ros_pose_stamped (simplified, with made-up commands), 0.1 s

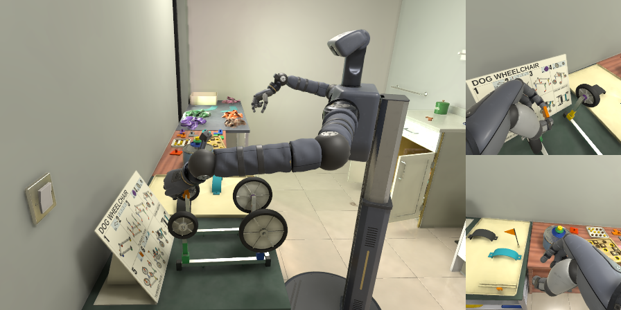R 511 -330 1171, -5 50 -87, 100 9 0, 16, tips 15 25 125, 15 69 126, 6 43 74, -10 40 66, -22 39 60. L 482 563 1099, 8 -63 -78, -99 -16 3, 8, tips 15 -31 124, 15 -63 125, 7 -45 63, -10 -42 56, -22 -42 51. Base. Camera 55 1298 1523, 33 -88 -35, -94 -35 1
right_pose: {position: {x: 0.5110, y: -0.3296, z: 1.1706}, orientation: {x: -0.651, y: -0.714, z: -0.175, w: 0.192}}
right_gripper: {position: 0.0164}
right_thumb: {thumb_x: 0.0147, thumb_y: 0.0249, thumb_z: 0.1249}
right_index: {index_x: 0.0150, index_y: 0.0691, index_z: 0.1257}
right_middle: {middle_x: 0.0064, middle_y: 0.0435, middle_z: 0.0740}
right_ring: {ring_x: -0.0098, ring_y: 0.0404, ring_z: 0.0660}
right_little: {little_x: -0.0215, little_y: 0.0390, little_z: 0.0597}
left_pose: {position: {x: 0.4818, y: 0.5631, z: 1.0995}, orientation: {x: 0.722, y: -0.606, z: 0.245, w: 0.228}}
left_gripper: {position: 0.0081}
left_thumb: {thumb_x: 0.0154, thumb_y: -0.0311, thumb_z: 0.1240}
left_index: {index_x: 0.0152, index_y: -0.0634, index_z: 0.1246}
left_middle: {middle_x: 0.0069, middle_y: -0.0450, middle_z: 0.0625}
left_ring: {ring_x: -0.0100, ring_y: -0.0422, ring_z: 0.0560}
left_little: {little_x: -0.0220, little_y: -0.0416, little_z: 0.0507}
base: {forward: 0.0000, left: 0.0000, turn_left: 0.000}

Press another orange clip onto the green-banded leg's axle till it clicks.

right_pose: {position: {x: 0.5113, y: -0.3297, z: 1.1703}, orientation: {x: -0.651, y: -0.714, z: -0.174, w: 0.192}}
right_gripper: {position: 0.0163}
right_thumb: {thumb_x: 0.0146, thumb_y: 0.0250, thumb_z: 0.1249}
right_index: {index_x: 0.0149, index_y: 0.0687, index_z: 0.1257}
right_middle: {middle_x: 0.0062, middle_y: 0.0428, middle_z: 0.0735}
right_ring: {ring_x: -0.0098, ring_y: 0.0404, ring_z: 0.0662}
right_little: {little_x: -0.0213, little_y: 0.0390, little_z: 0.0598}
left_pose: {position: {x: 0.4661, y: 0.6121, z: 1.0880}, orientation: {x: 0.761, y: -0.554, z: 0.268, w: 0.205}}
left_gripper: {position: 0.0000}
left_thumb: {thumb_x: 0.0174, thumb_y: -0.0492, thumb_z: 0.1182}
left_index: {index_x: 0.0182, index_y: -0.0459, index_z: 0.1186}
left_middle: {middle_x: 0.0069, middle_y: -0.0451, middle_z: 0.0624}
left_ring: {ring_x: -0.0104, ring_y: -0.0417, ring_z: 0.0567}
left_little: {little_x: -0.0215, little_y: -0.0417, little_z: 0.0510}
